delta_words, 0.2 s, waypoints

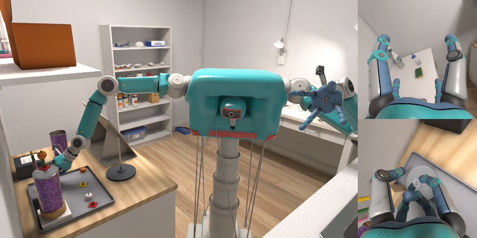R -590 625 925, -67 70 -27, 65 72 26, 9, tips 0 -39 123, 13 0 125, 0 -17 79, -14 0 127. L 375 185 613, -71 7 -70, -67 -34 66, 126, tips 0 73 123, 73 0 123, 0 -73 123, -73 0 123. Base. Camera 674, 0 34 94, 100 -1 0

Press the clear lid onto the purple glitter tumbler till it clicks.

R left 7 up 31 away 33 cw 7t500500500i489500494m500500500r510500497 L right 0 B500500500
